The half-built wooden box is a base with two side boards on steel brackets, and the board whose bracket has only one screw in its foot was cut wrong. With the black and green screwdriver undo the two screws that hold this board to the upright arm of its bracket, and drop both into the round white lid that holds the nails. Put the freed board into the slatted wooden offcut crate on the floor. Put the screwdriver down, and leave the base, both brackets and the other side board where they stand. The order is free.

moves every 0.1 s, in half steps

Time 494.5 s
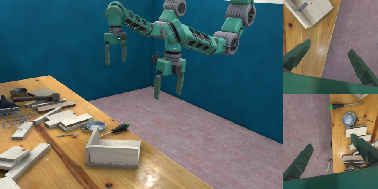C521 R467593609501600492434494425104e529561679 L527603517495600501581504559104e596560581

hold
B498500506
B492501521
B484501539
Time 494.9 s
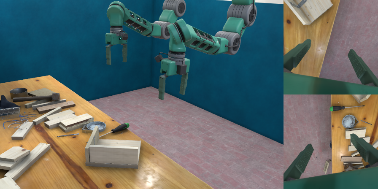C521 R470593606501600492437494423104e530561678 L534602516495600501578504563104e599560582

B480501549
B480501549
B485501539
B492500521
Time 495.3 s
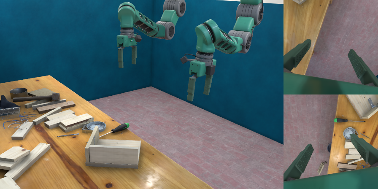C521 R484594596502600492448495415104e532560675 L559603516495600500569504572104e615560591

hold
hold
hold
hold
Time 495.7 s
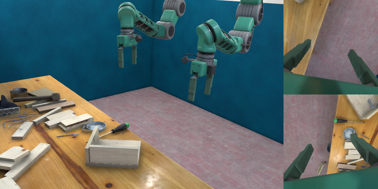C521 R483593596502600492448494415104e532561675 L559603516495600500569504572104e616560591

hold
R490512509502516510460 L510496458483484494460
R480524520507534518460 L522490416466468487460
R479528523507542523460 L525482395457460487460
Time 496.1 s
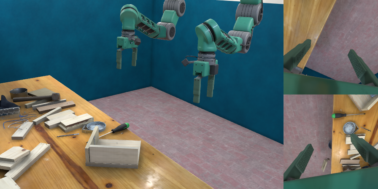C521 R481597599493600496436492424103e534562677 L562601505501599485558511580104e615560590

R474524523505542524500 L522474396456460491500
R474522523504540526460 L520466397453462497500
R477520522501540527460 L516458400452466498460
R478516521497538527461 L514450401451468502460
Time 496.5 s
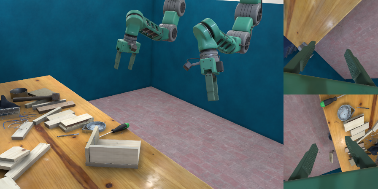C521 R476601603474597501419479445069e537564681 L566594484512589457537536586075e612560587

R477510518495538526500 L507440402447470505460
R477508518492536527500 L501434409448472509500
R477506516491534529500 L495428412448476514500
R480504515489534530500 L490422419448482518500
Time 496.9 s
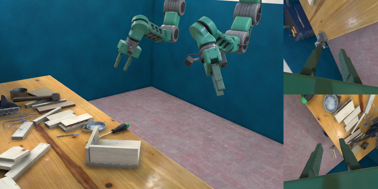C521 R471603607456590505414460469044e541566685 L567581466518570430518567572040e610559584

R481500513485532528500 L484418423447486520500
R482496512482530529500 L475410428448490523500
R483494510481528529500 L468408435449494525500
R483492508478526530500 L459406444450498528500
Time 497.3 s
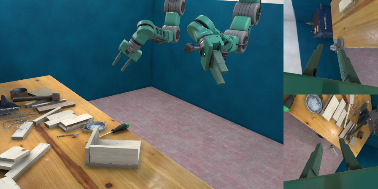C521 R467602609440580504420440494044e543568690 L561562451514543411501590544040e608558582

R484490506476524529500 L451404452451504531500
R488488503474522528500 L445406460455510532500
R489484500470520528500 L438404468458516534500
R493482497469518526500 L431408478462522536500
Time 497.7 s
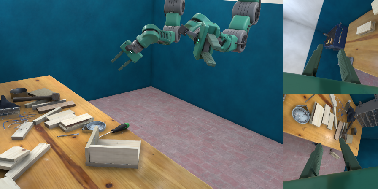C521 R464599609425567500435427519044e546568696 L550543443500515401481597515040e605557579

R495482496467514525500 L422412487465526535500
R498480495467512525500 L416420497469530534500
R499478493465510524500 L409424507474536534500
R502478490462508520500 L407432517479542532500
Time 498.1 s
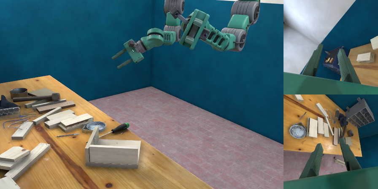C521 R464595608415553492449425543044e548568702 L532527443477492403460592502040e603555577

R506476487461504520500 L405440526485544528500
R510478487461502518500 L404452534490546526500
R513478486462500516500 L409464538496546523500
R509484489474500510500 L434478530500536515500
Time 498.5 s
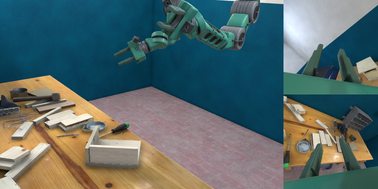C521 R466590605410539480458434563044e549568708 L513517449451481415447584512040e601553575

R508492493484498506500 L463488519500522509500
R503492493489498504500 L479498513501512503500
R503496497492500503500 L480498511501512503500
R503496497493500501500e499502502 L478500510503512503500e502474501
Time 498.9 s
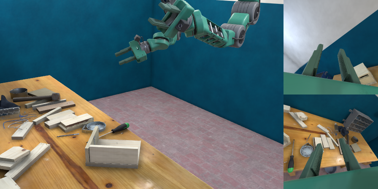C521 R467589604409535477459438567044e549568710 L508517451444480420445582518040e601550575

R503496497493498501500e501502507 L479500508503510503500e501454503
R504494495492498503500e502502505 L480498511501510503500e504432506
R504496495492498503500e501502503 L480498511501510503500e505418504
R506496496492498503500e501504503 L482496512503510503500e501410503
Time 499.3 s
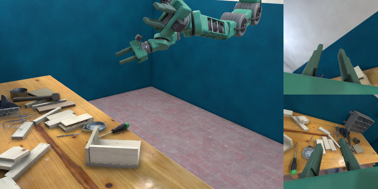C521 R468588603409532474459442570044e549568711 L504516453439480424445580523040e602538576

R506494496490498502500e500504504 L479494517503512503500e501404503
R510490491483496503500e500500504 L467500529507520503500e500414500
R514488489477494503500 L455506537512528503500e497442497
R518486488474494504500 L446510542514532502500e494470493
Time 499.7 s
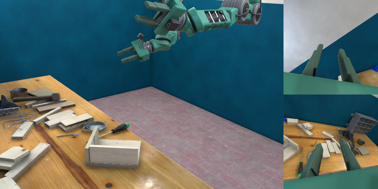C521 R471585602409527467458451576044e549568714 L497516459428482433447577536040e601522576

R521486487474492504500e500498511 L447518544519534502500e494488493
R523486484472490503500e500498511 L449522550522534499500e494494495
R528484482469488501500e500486524 L449528554527536494500e494492495
R534484482466484498500e500484529 L451540561530538492500e494492493
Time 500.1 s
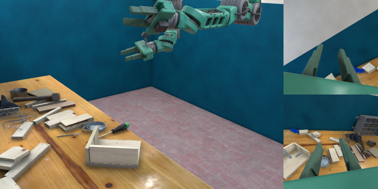C521 R476582598412518456453467582044e549567718 L486521470413492451460570559040e600521575

R539484480464482497500e500486530 L456552564536536488500e494494493
R542486479463480494500e500490530 L463560567540534483500e494494495
R545488478466480493500e499490528 L474558563540530479500e494492495
R548488480467478492500 L484566561543526473500e494492493
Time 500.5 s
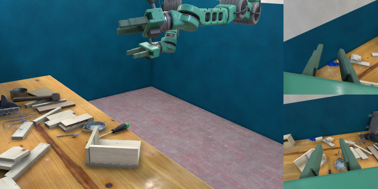C521 R485579594420509441440490580044e549564724 L479534483405515473484553583040e599519573

R540490483473482492500e498492523 L494570558544520471500
R521496492485490495500e500492511 L505570557543516469500
R506496496e501492503 L515568550542512466500e495498496
Re502500501 L525572546541508462500e494508495
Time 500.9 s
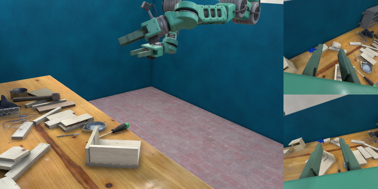C521 R489578593424505435435500576044e548563727 L480549494409541491503526597040e598518573

L533570543540504459500e494506495
L542566538537500457500e494500495
L537552530529498465500e495500496
Re502496501 L519526515515498481500e497502497
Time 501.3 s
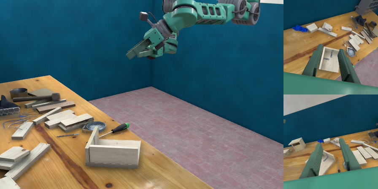C521 R489579593424505435435500576044e548564727 L487561502423564504506501600040e597519572

hold
L500500500
hold
hold
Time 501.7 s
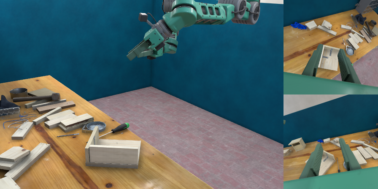C521 R489579593424505435435500576044e548563727 L487561502424564504506500600040e597520572

R500504500 L500502500
R500510500e502510501 L500510500e500510500
R500520500e502520501 L500520500e500522500
R500528500e502530501 L500530500e500530500
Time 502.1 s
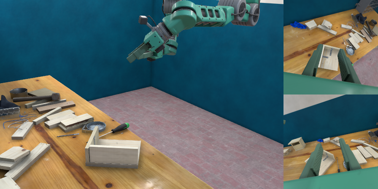C521 R489582593424505435435500576044e548565727 L487564502424564504506500600040e596522572

R500536500e502536501 L500534500e500536500
R500542500e502542501 L500542500e500542500
R500550500e500544500 L500550500e500546500
R500550500e500544500 L500552500e500546500
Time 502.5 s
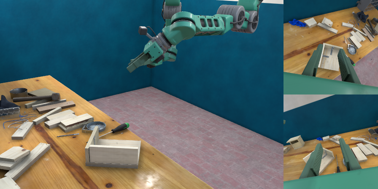C521 R489591593424505435435500576044e548574727 L487573502424564504506500600040e596530572

R500548500e500544500 L500548500e500546500
R500546500e502542501 L500546500e500544500
R500542500e502540501 L500542500e500540500
R500542500e502540501 L500542500e500540500
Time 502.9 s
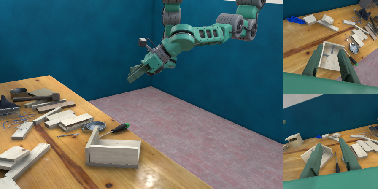C521 R489600593424505435435500576044e548583727 L487583502424564504506500600040e596539572

R500538500e502540501 L500538500e500540500
R500538500e501542503 L500538500e500540500
R500542500e502544501 L500540500e500542500
R500546500e500544500 L500546500e500546500
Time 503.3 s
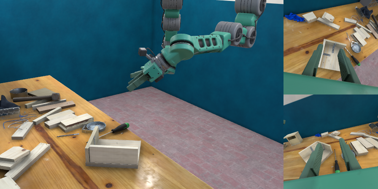C521 R489609593424505435435500576044e548591727 L487591502424564504506500600040e597548572

R500544500e500542500 L500544500e500544500
R500540500e502542501 L500542500e500542500
R500540500e501542503 L500538500e500540500
R500544500e502542501 L500544500e500542500
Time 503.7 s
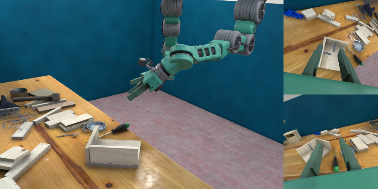C521 R489618593424505435435500576044e548600727 L487600502424564504506500600040e597557572

R500544500e500542500 L500542500e500542500
R500540500e500542500 L500542500e500542500
R500542500e500542500 L500542500e500542500
R500542500e502542501 L500542500e500542500
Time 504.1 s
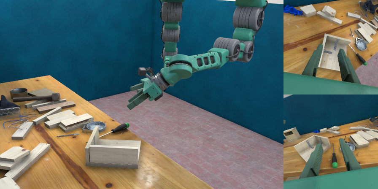C521 R489627593424505435435500576044e548609727 L487609502424564504506500600040e597566572

R500542500e502542501 L500542500e500542500
R500542500e500542500 L500542500e500544500
R500540500e500542500 L500540500e500542500
R500542500e500542500 L500542500e500542500
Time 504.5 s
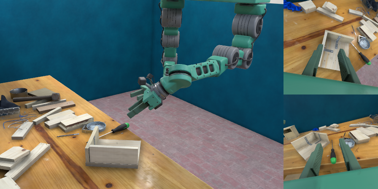C521 R489635593424505435435500576044e548618727 L487618502424564504506500600040e597574572

R500542500e502542501 L500540500e500542500
R500542500e502542501 L500542500e500542500
R500542500e500542500 L500542500e500542500
R500542500e500542500 L500542500e500542500
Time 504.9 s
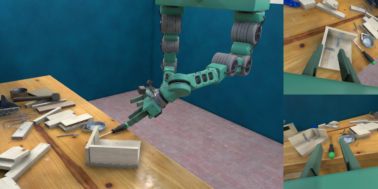C521 R489645593424505435435500576044e549627727 L487627502424564504506500600040e596583572

R500542500e500542500 L500542500e500542500
R500538500e501542503 L500540500e500540500
R500534500e501542503 L500534500e500540500
R500524500e501536503 L500524500e500534500
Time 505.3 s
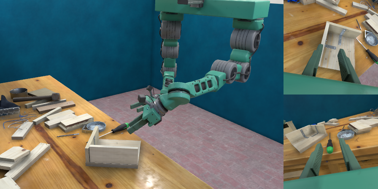C521 R489652593424505435435500576044e549635727 L487634502424564504506500600040e597592572

R501516498e501522503 L500516500e500522500
Re500508500
hold
R500502500
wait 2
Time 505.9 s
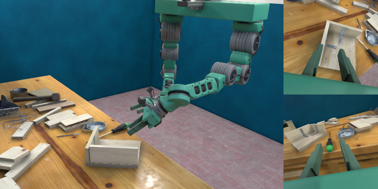C521 R489653593424505435435500576044e548638727 L487636502424564504506500600040e597595572

hold
R484534473500498500500e500502500 L490530489e490516489
R468566444e503526435 L479560478e479532478
R453574429e499524449 L473578473e473538473
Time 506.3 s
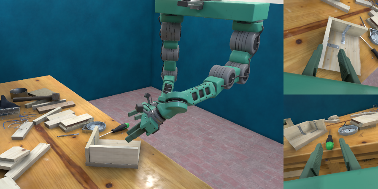C521 R485662585425505435434500576044e549640721 L485644499424565505506500600040e594598569

R450556431e494528421 L473568473e475530473
R447536443503500499500 L477560483e479514479
R447520452e495514463 L482550492e484508486
R456508465e493506453 L484536497e488512492
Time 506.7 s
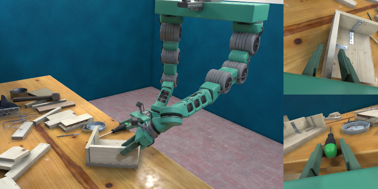C521 R475668574425506434434500575044e548646706 L480655496424564504506500600040e590601564

R468504475e495496476 L487534501e491516496
R484502486 L492522503
hold
hold
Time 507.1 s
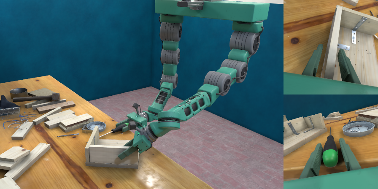C521 R472669571425506434434499575044e547645701 L479659496424564504506500600040e588603564

R502500501500500500460 L500500500500498500460
R500500500500500500460
R500500500500500500460 L500500500
hold
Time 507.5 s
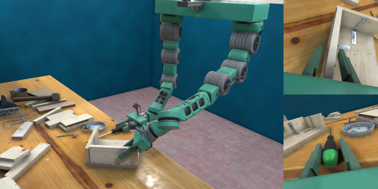C521 R472669571425506434434499575043e547645701 L479659496424564504505500600040e589604564

hold
R500500500500500500460
L500500500
hold
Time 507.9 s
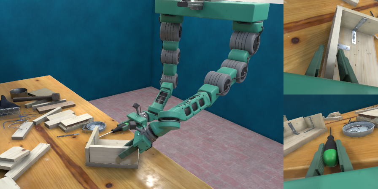C521 R472669571425506434434499575028e547645701 L479659496424564504505500600030e589604564

hold
hold
hold
hold
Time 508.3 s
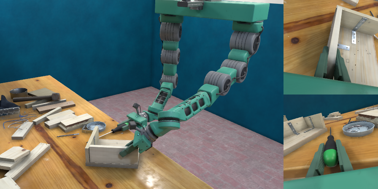C521 R472669571425506434434499575027e547645701 L479659496424564504505500600014e589604564

L500500500500500500500
hold
hold
hold
